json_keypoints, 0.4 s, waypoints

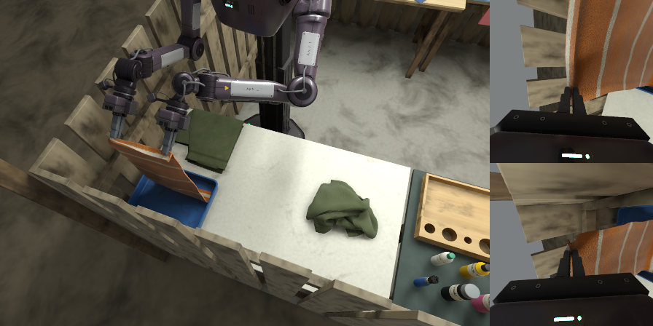R 685 -170 434, 85 13 -51, -50 -7 -86, 4. L 659 19 434, 86 12 -51, -50 -7 -86, 4. Base. Camera 899 511 1211, -35 -29 -89, -48 87 -9
{"right": {"points": [582.6, -184.8, 495.0, 690.9, -168.6, 444.4, 678.7, -170.4, 423.5]}, "left": {"points": [556.2, 5.2, 494.9, 652.8, 18.3, 423.8, 664.9, 20.0, 444.8]}, "base": [0.0, 0.0, 0.000]}

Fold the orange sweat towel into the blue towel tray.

{"right": {"points": [595.3, -183.2, 483.5, 703.7, -168.0, 432.8, 691.5, -169.7, 412.0]}, "left": {"points": [568.8, 7.3, 484.0, 665.0, 20.5, 412.5, 676.9, 22.2, 432.8]}, "base": [0.1, 0.2, 0.000]}
